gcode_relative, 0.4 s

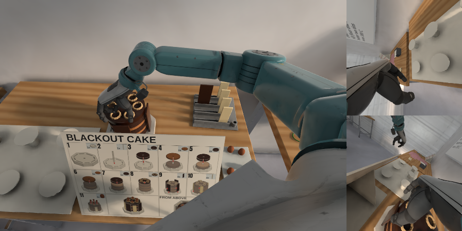R 469 -50 1047, -15 10 -98, 51 86 1, 44, tips 15 6 125, 15 87 125, 6 44 75. L 472 410 1052, -14 48 -87, -97 -26 1, 21, tips 15 -22 124, 16 -72 126, 6 -43 74. Base. Head -31 52. Camera 96 -38 1485, 53 -31 -79, -51 -86 0

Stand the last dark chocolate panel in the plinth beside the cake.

T1 G91 G1 X2.8 Y-60.0 Z4.2 A-0.7 B-1.4 C-0.7 S44.2
T2 G91 G1 X0.0 Y0.0 Z0.0 A0.0 B0.0 C0.0 S21.0
